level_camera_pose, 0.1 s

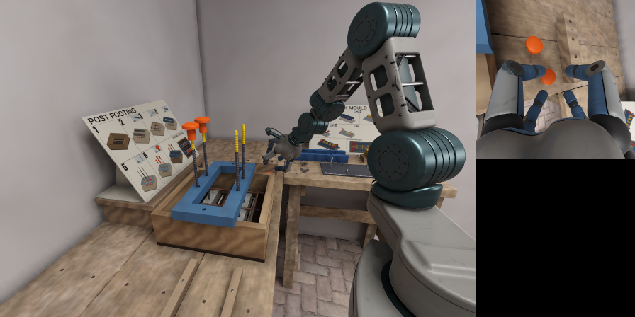R 139 344 827, -36 71 60, 86 0 51, 56, tips 0 -38 157, 37 0 157, 0 37 157, -37 0 158. Base. Camera 470, -1 37 93, 100 3 0
R535586457464571560586500551056t500500500i500500500m500500500r500500500 B500500500

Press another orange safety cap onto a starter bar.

R535592459464571561586499551056r499500499
